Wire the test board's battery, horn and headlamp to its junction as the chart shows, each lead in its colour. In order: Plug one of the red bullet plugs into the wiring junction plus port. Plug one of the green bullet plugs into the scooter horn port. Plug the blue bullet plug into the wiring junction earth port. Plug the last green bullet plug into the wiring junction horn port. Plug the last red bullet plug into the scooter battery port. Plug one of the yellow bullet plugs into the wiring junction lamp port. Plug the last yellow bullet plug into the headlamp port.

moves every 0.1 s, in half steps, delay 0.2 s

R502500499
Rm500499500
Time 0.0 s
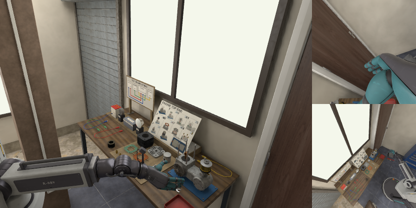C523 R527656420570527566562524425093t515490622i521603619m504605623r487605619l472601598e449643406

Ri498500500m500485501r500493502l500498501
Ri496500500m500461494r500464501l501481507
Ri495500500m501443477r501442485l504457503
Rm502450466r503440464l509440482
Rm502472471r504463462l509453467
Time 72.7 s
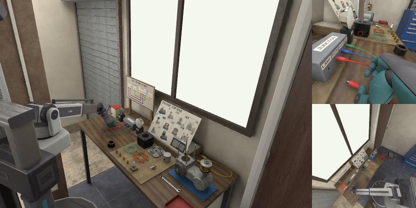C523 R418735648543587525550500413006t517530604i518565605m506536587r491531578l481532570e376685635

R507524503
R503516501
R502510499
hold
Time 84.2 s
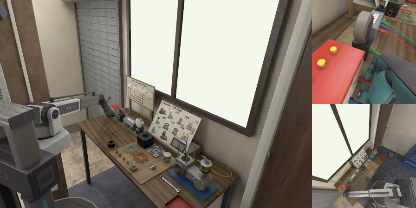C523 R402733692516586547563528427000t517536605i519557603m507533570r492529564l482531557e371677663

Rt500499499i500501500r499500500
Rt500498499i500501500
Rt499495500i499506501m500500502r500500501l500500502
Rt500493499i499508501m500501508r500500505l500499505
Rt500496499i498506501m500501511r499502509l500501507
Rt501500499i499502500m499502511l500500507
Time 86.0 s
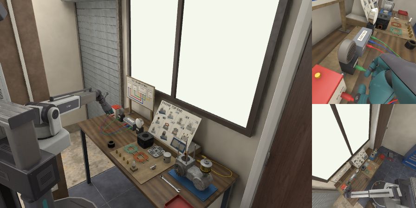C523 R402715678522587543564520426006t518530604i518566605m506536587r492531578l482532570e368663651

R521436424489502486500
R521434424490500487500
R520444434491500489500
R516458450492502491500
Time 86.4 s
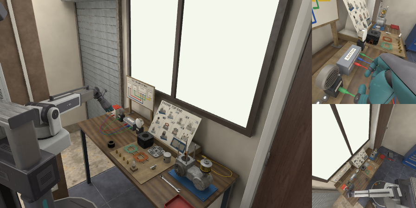C523 R407701661531588536565508425006t518530604i518566605m506536587r492531578l482532570e368653637

R508476471494502494500
R505492490
hold
R503502501
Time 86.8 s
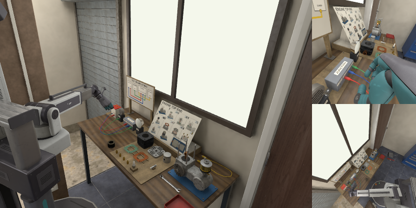C523 R410692650536588532566501425006t518530604i518566605m506536587r492531578l482532570e368647628

hold
R503500501500498500500
R504498502498494497500
R508496505495484491500
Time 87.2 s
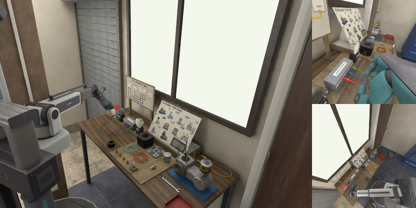C523 R410692650536588531565500424006t518530604i518566605m506536587r492531578l482532570e368647628

R509492511493472485500
R509486515489462478500
R508480521483450473500
R504474526475440466500
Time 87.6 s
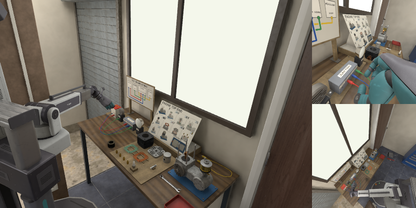C523 R411691651538587533573493432006t518530604i518566605m506536587r492531578l482532570e366648626

R497468530468432456500
R488462533464426449500
R481454535462422441500
R480450536466424436500
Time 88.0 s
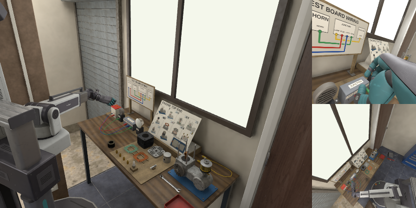C523 R411684657546582535589459478006t518530604i518566605m506536587r492531578l482532570e362651619

R480452533470424436500
R476460526470424439500
R465478516465424442500
R447500509461424447500
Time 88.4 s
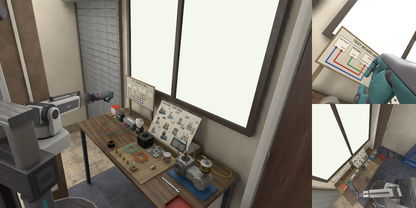C523 R408673664559568545558427535006t518530604i518566605m506536587r492531578l482532570e361655607

R425512511465422465500
R395508524474426499500
R375492537482434536500
R368476536481448561500
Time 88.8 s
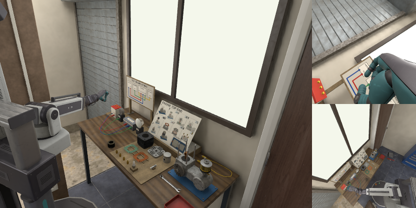C523 R394673668551563559504430572006t518530604i518566605m506536587r492531578l482532570e366654594

R375466522475462567500
R391468506464476564500
R408474491458486558500
R429478480454496551500
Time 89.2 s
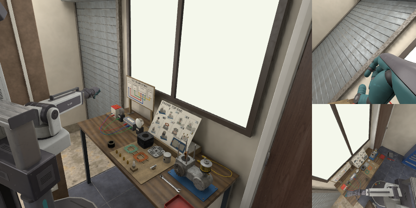C523 R366669673501583556504444583006t518530604i518566605m506536587r492531578l482532570e364643597

R446478472453506545500
R461478467453514538500
R472478466456520532500
R482478467459522525500
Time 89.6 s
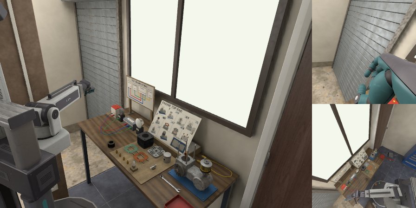C523 R350665667471592528518477596006t518530604i518566605m506536587r492531578l482532570e361630601

R491478470464524517500
R498480473469524514500
R500484477476520510500
R500486484481516507500
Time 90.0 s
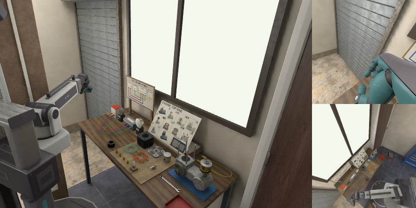C523 R346661659459591508535507593006t518530604i518566605m506536587r492531578l482532570e358619603

R501490490486512504500
R502494496
hold
R503500501498500501500
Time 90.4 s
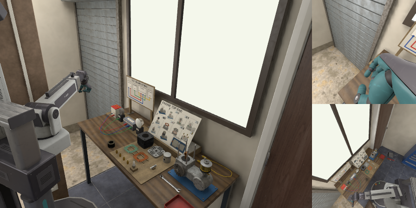C523 R346659656456590502544520587006t518530604i518566605m506536587r492531578l482532570e357614604

hold
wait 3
R504500500
hold
hold
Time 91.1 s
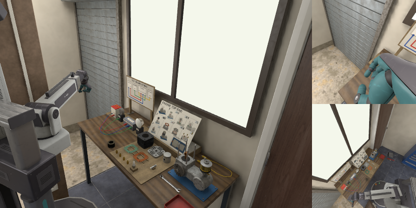C523 R346659656455589501544521587006t518530604i518566605m506536587r492531578l482532570e357614605

hold
B500499500
B500495497
B499489494
B498482490
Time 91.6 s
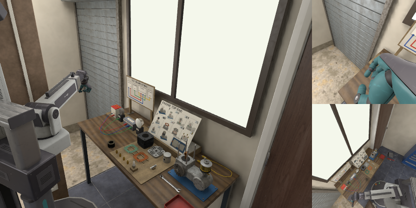C523 R346659656455589501544521587006t518530604i518566605m506536587r492531578l482532570e357614604

B497475486
B496469482
B495462479
B495456476
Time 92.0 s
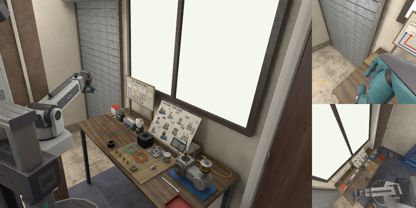C523 R357659652455589503547521586006t518530604i518566605m506536587r492531578l482532570e367614600

B494451473
B493446470
B492441467
B492437465
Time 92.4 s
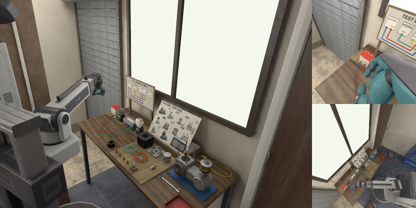C523 R383659641456589506553521582006t518530604i518566605m506536587r492531578l482532570e390614589

B491434463
B490431462
B490429460
B490427459
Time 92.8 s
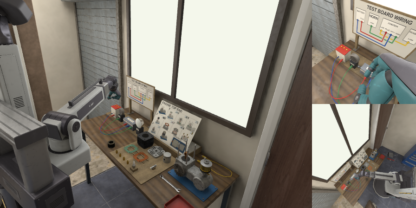C523 R421659622456589510561521577006t518530604i518566605m506536587r492531578l482532570e422614569

B490427459
B490427459
B490426458
B491428460
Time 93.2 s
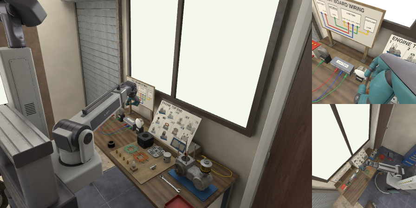C523 R462658594458589515569521569006t518530604i518566605m506536587r492531578l482532570e456614542

B490429461
B491432463
B490434463
B490439466
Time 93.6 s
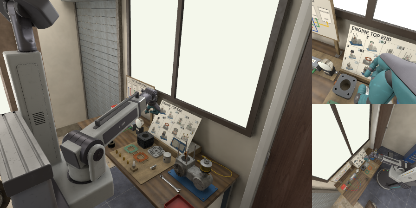C523 R500659562460589520577521560006t518530604i518566605m506536587r492531578l482532570e489614512

B491442469
B493447471
B494452473
B495459477
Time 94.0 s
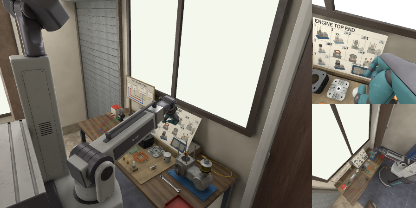C523 R526659534462589524582521553006t518530604i518566605m506536587r492531578l482532570e512614482

B496464480
B497469484
B497476488
B498484491
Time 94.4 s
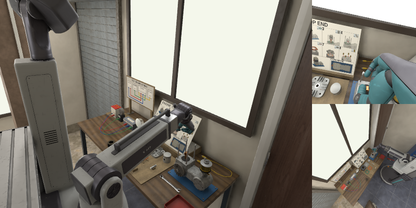C523 R546659510464589527586521547006t518530604i518566605m506536587r492531578l482532570e526614460

B499491494
B501496497
B505492499
B512482500
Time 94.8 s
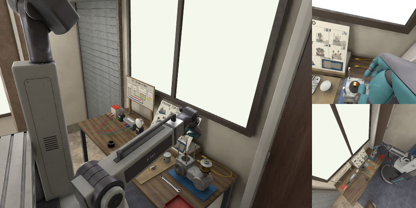C523 R553658498465589528587521544006t518530604i518566605m506536587r492531578l482532570e532614451

B519471501
B525462500
B529455500
B533449500
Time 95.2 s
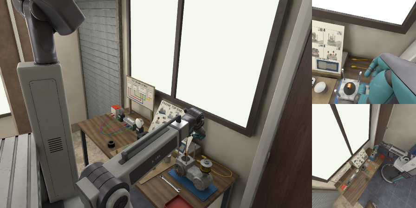C523 R559659495465590528588521543006t518530604i518566605m506536587r492531578l482532570e540614447

B535445500
B536445499
B535446499
B533451501
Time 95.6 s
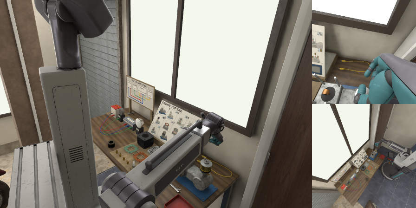C523 R583658482465589528588521544006t518530604i518566605m506536587r492531578l482532570e562614435

B528457501
B522466499
B515476499
B507487500
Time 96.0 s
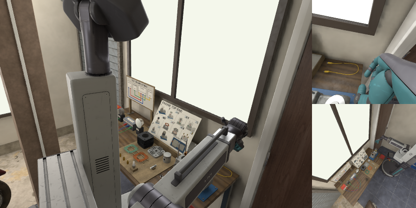C523 R603659473465589528588521543006t518530604i518566605m506536587r492531578l482532570e584614424

hold
hold
hold
hold
